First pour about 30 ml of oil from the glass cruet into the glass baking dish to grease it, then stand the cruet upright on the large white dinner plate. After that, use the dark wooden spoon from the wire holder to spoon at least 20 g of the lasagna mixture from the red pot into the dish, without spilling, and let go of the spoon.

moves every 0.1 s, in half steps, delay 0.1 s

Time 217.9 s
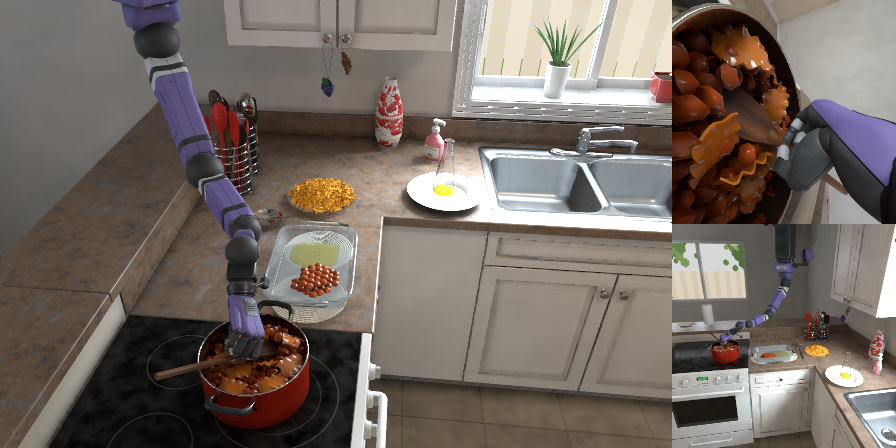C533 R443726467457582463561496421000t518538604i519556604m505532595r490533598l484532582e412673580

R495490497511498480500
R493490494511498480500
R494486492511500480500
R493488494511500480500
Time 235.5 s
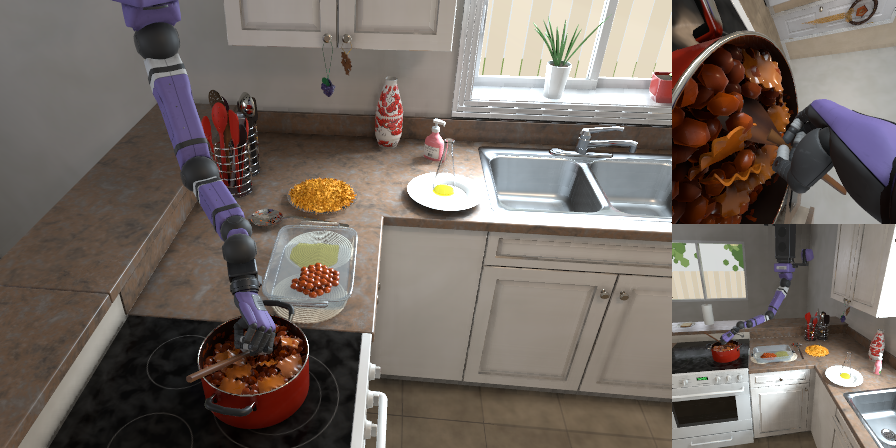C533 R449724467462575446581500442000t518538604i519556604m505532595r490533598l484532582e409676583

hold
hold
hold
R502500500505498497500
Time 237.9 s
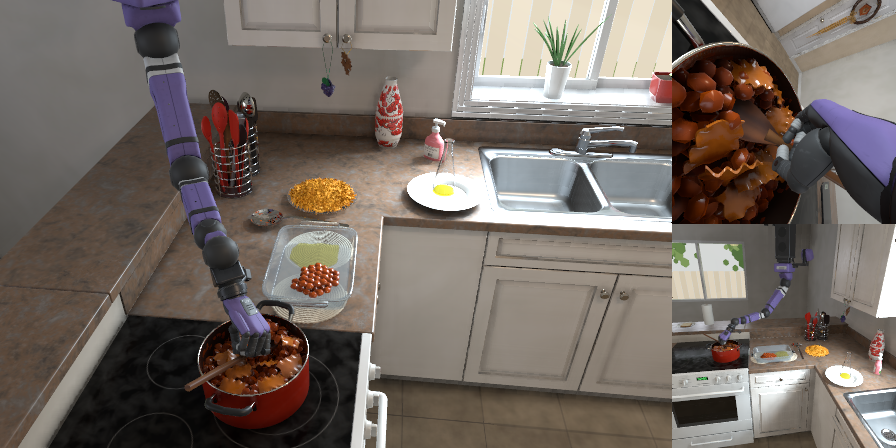C533 R449725466475589463584501446000t518538604i519556604m505532595r490533598l484532582e404671574

hold
hold
hold
hold
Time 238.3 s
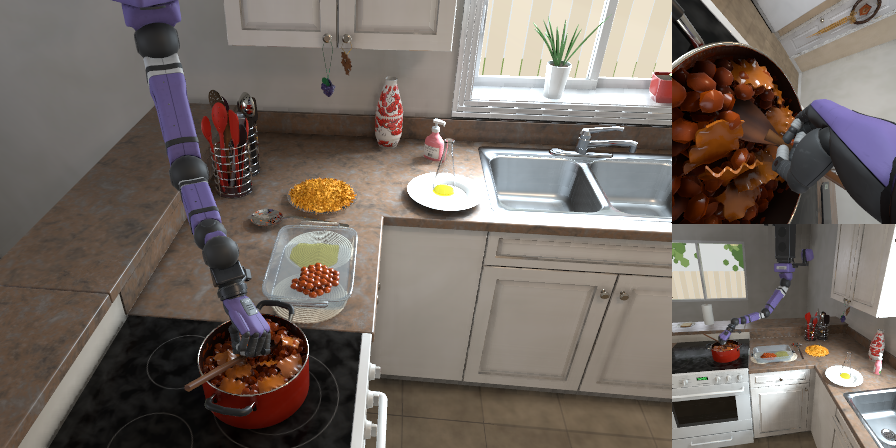C533 R449725466475589463584501446000t518538604i519556604m505532595r490533598l484532582e404671574

hold
hold
hold
hold
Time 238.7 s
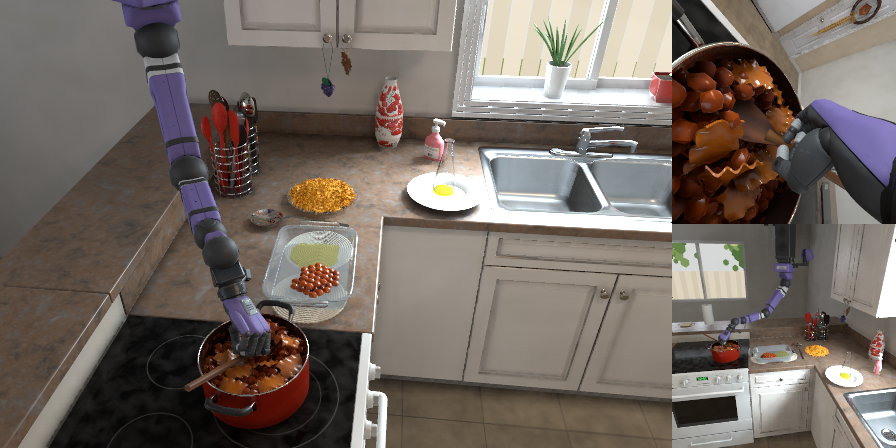C533 R449725466475589463584501446000t518538604i519556604m505532595r490533598l484532582e404671574

hold
hold
hold
hold
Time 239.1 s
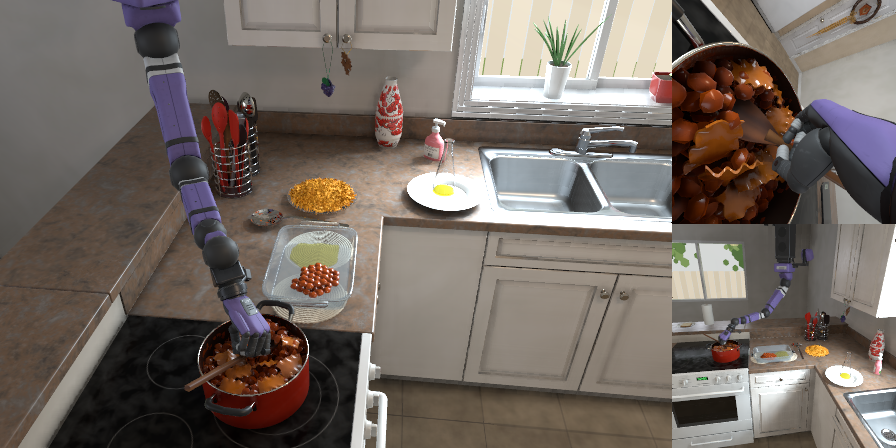C533 R449725466475589463584501446000t518538604i519556604m505532595r490533598l484532582e404671574

hold
hold
hold
hold
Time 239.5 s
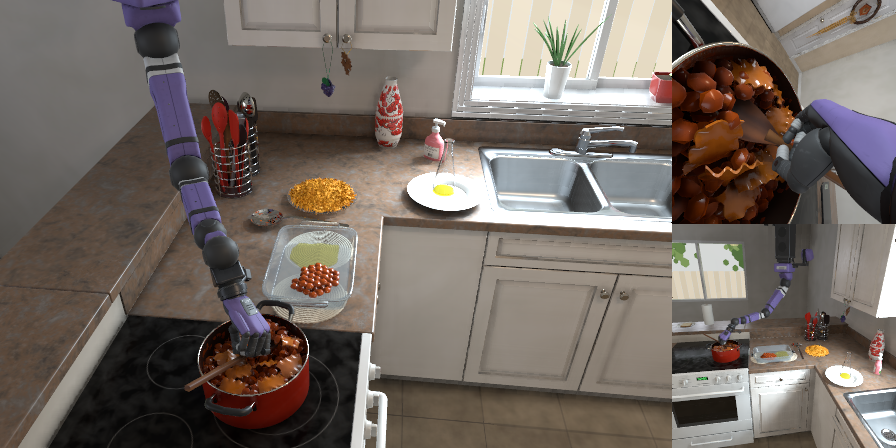C533 R449725466475589463584501446000t518538604i519556604m505532595r490533598l484532582e404671574

hold
hold
hold
hold
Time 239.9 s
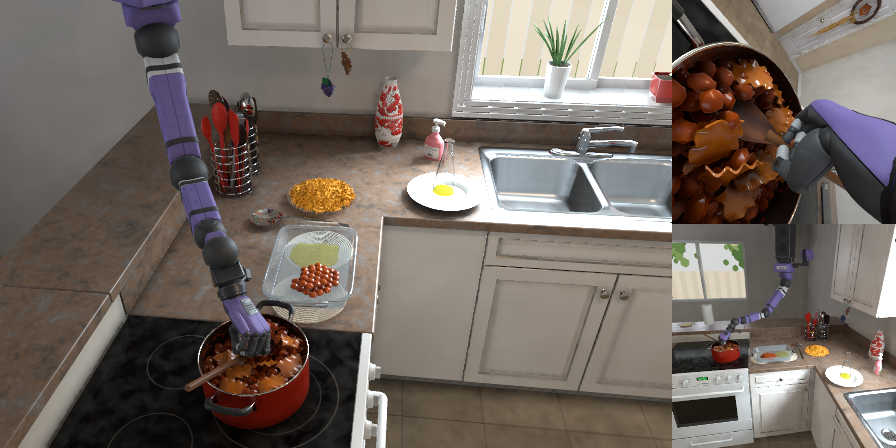C533 R449725466475589463584501446000t518538604i519556604m505532595r490533598l484532582e404671574

hold
hold
hold
hold
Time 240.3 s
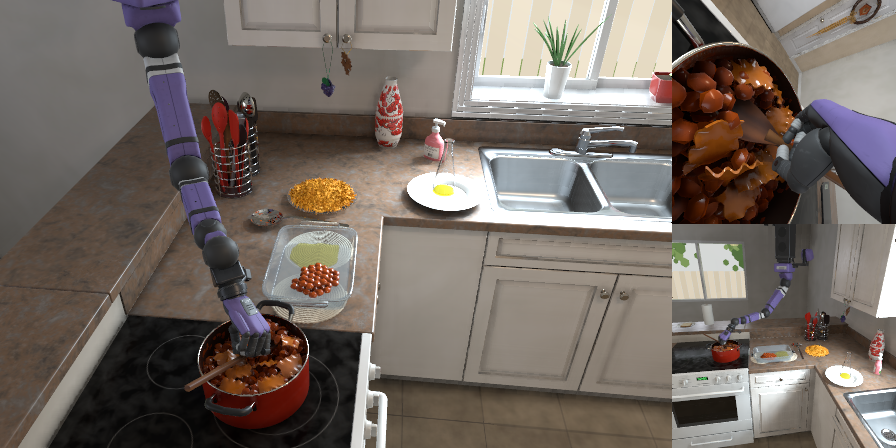C533 R449725466475589463584501446000t518538604i519556604m505532595r490533598l484532582e404671574

hold
hold
hold
hold
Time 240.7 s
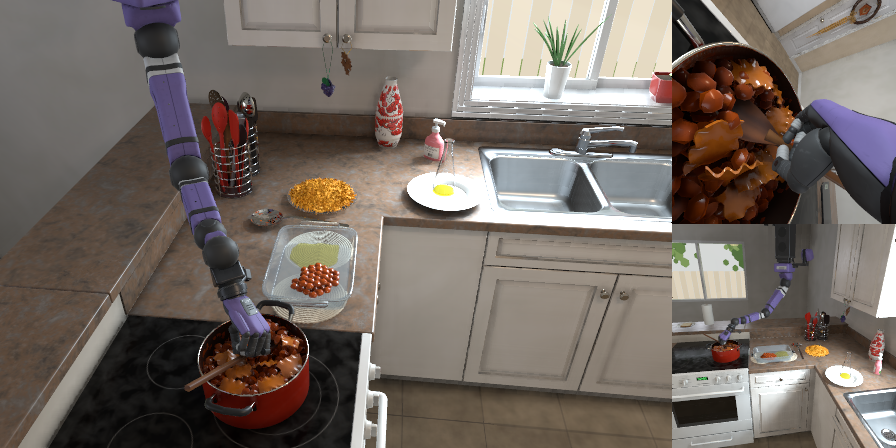C533 R449725466475589463584501446000t518538604i519556604m505532595r490533598l484532582e404671574

hold
hold
hold
hold
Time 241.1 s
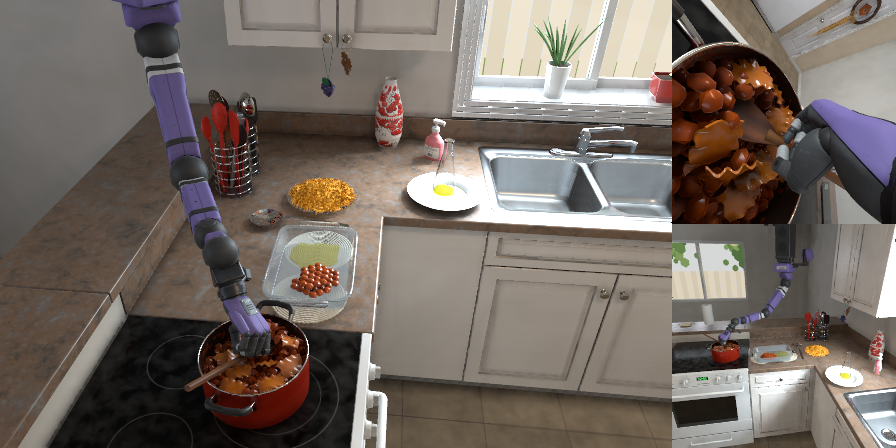C533 R449725466475589463584501446000t518538604i519556604m505532595r490533598l484532582e404671574

hold
hold
hold
hold
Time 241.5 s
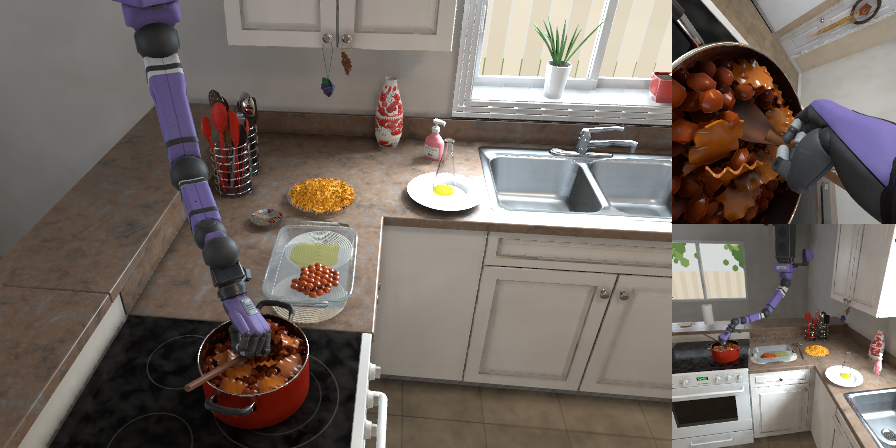C533 R449725466475589463584501446000t518538604i519556604m505532595r490533598l484532582e404671574

hold
hold
hold
hold
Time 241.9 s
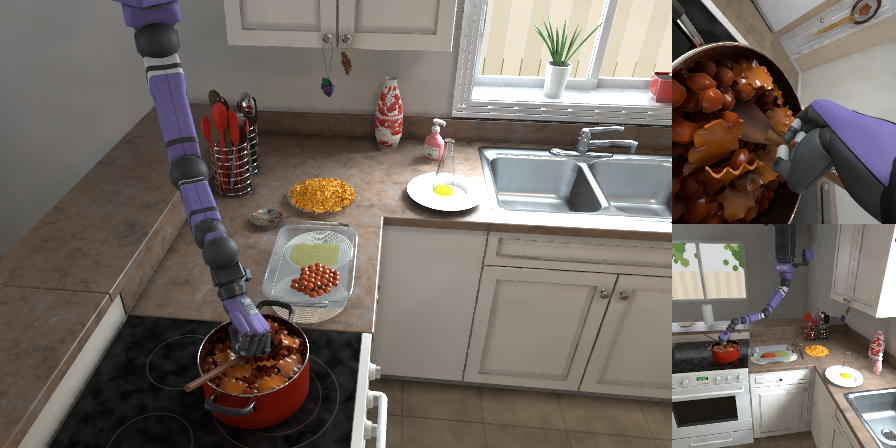C533 R449725466475589463584501446000t518538604i519556604m505532595r490533598l484532582e404671574

hold
hold
hold
hold
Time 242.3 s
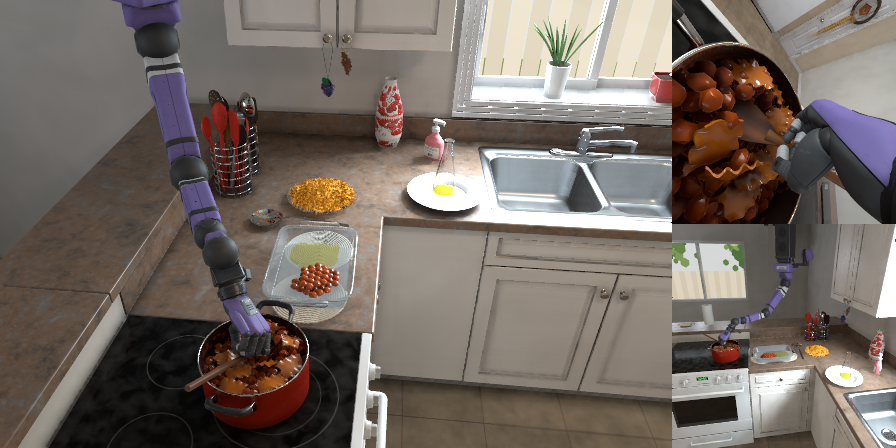C533 R449725466475589463584501446000t518538604i519556604m505532595r490533598l484532582e404671574

hold
hold
Rr500501503l500499502
Rr500502504l499501504
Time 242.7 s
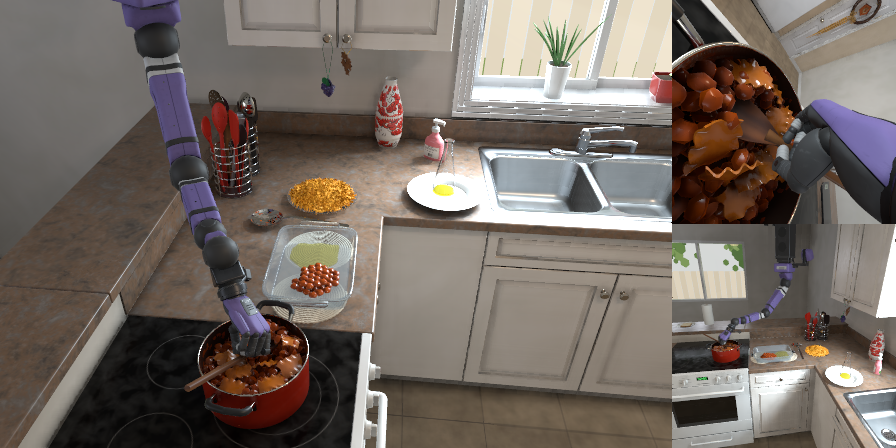C533 R449725466475589463584501446000t518538604i519556604m505532595r490533598l484532582e404671574

Rr500502504l499501504
Rl499502504
Rl500502504
Rl500502504
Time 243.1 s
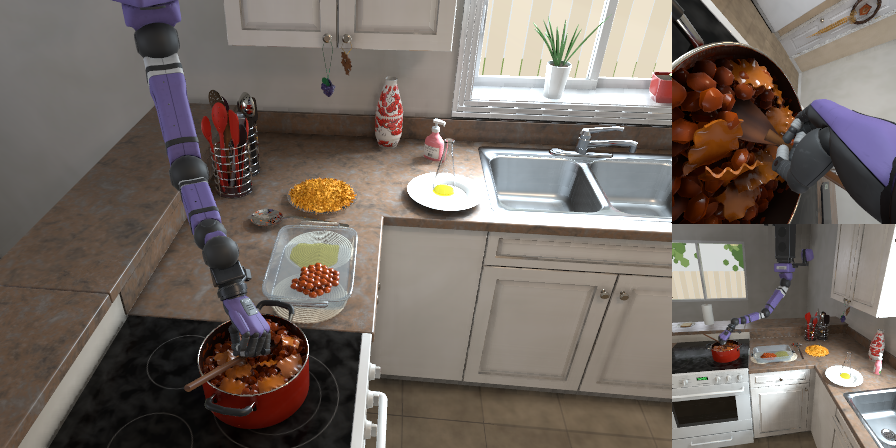C533 R449725466475589463584501446000t518538604i519556604m505532595r491535602l483533587e404671574

Rr499500501l499502504
Rr499500502l499502503
hold
Rr501501500l500502503
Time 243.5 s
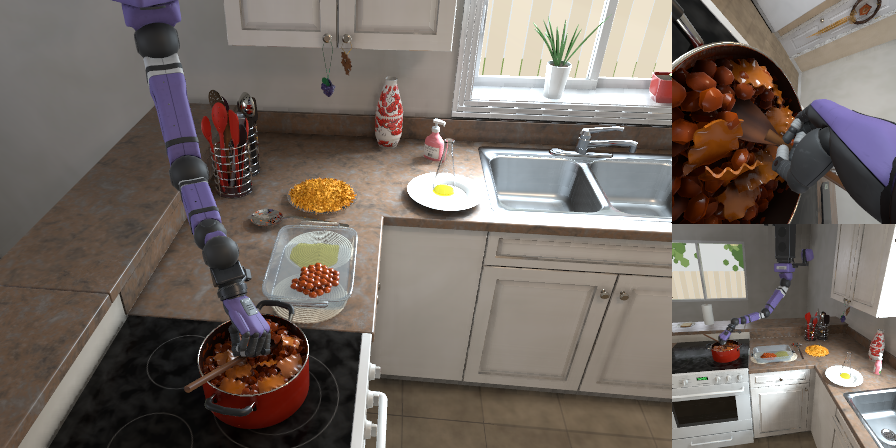C533 R449725466475589463584501446000t518538604i519556604m505532595r490535603l482535591e404671574

Rr501501499l500502503
Rl500502503
Rr500501499l499503503
Rl500503503
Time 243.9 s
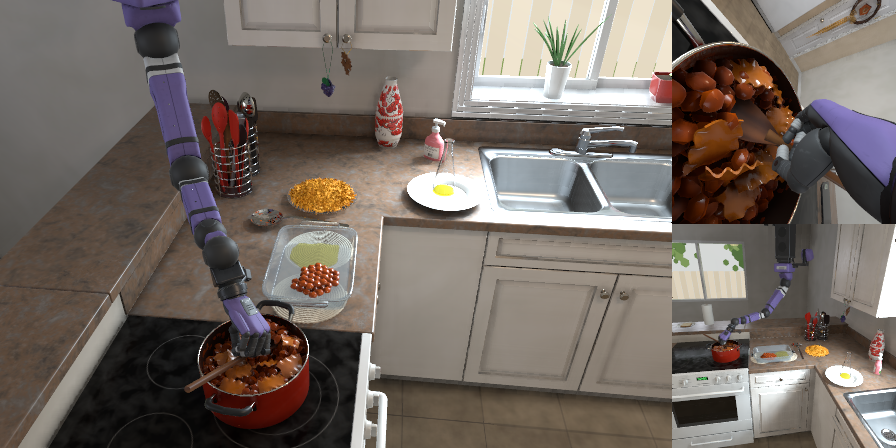C533 R449725466475589463584501446000t518538604i519556604m505532595r491536603l481536594e404671574

Rl500503503
hold
hold
hold
